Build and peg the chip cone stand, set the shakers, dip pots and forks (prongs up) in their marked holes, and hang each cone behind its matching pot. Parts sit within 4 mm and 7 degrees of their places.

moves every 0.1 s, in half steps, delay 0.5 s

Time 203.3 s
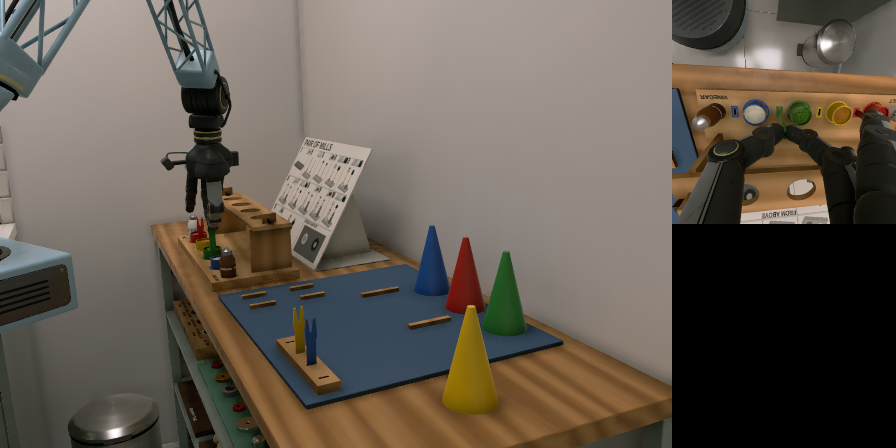C512 R428574598495599511464488592000t500488675i530608670m500510677r470594676e419426507

R503508500e508506504
R502508503e510508503
R504508502
R500508500
R499510498
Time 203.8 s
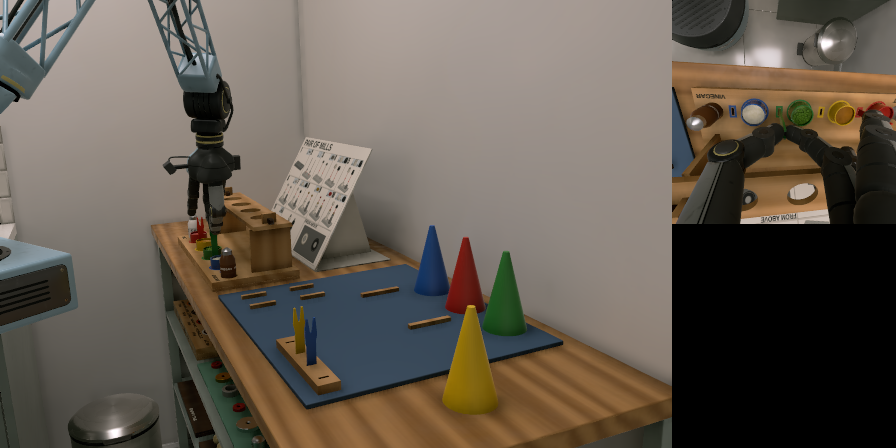C512 R429575598495599511464488592000t500488675i530608670m500510677r470594676e420427508

hold
hold
R500502500
hold
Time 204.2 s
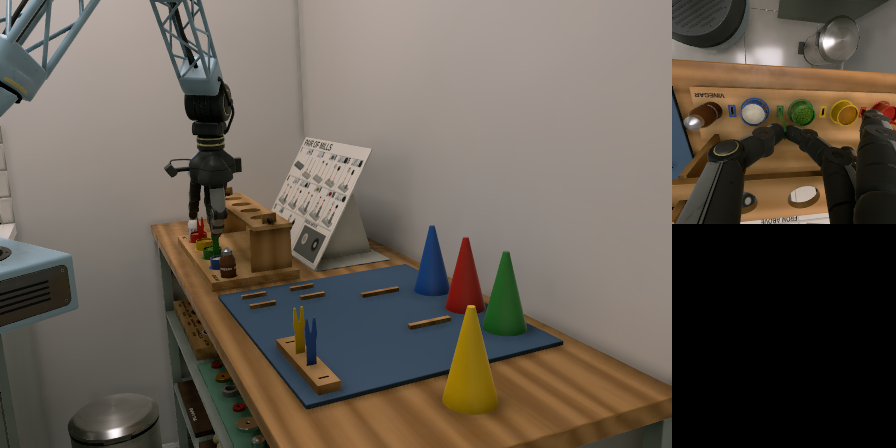C512 R429577598496599511464489592000t500489675i530608670m500510677r470594676e421428508

R500500500t500506498m500490496
R500508500t500502499m500496499
R500512500t500499500m500501500
R500510500
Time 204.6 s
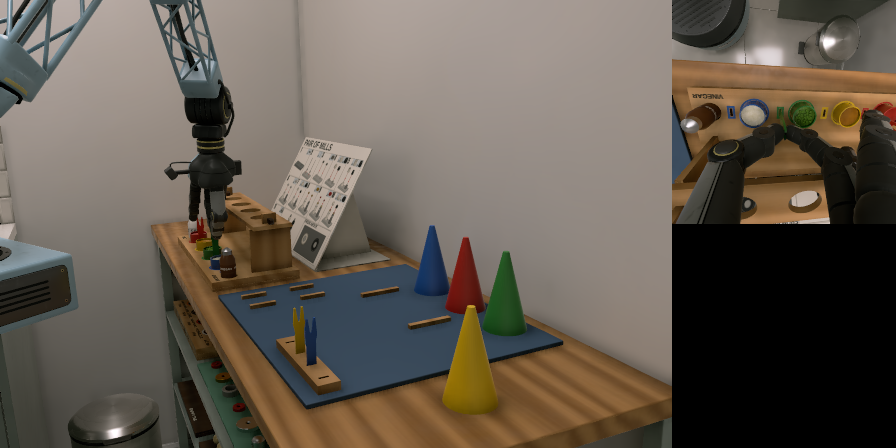C512 R429578598496599511464489592000t500489675i530608670m500510677r470594676e421429509

Rt500499500
Rm500501500
Rt500497500m500503500
Rt500496499m500503499
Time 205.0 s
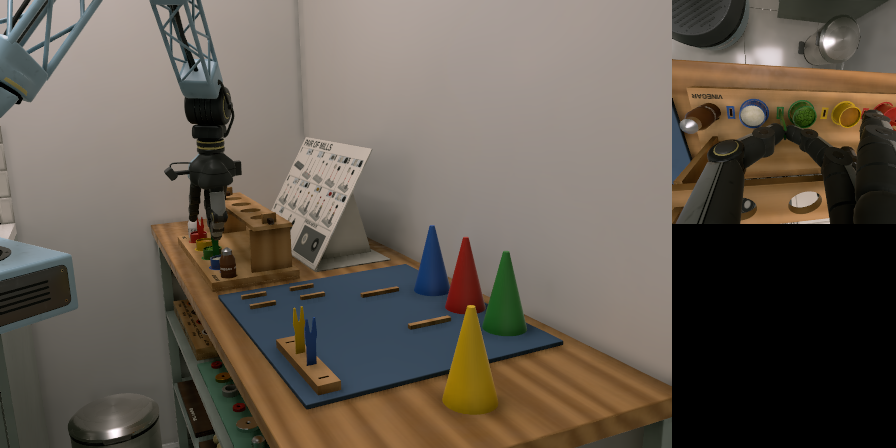C512 R429580598496599511464489592000t500488675i530608670m500511678r470594676e422429509

Rt500497500i500502499r500504498
Rt500497500i500508494m500502500r500516492
Ri500507495r500520489
Rt500498501i500512490r500519488
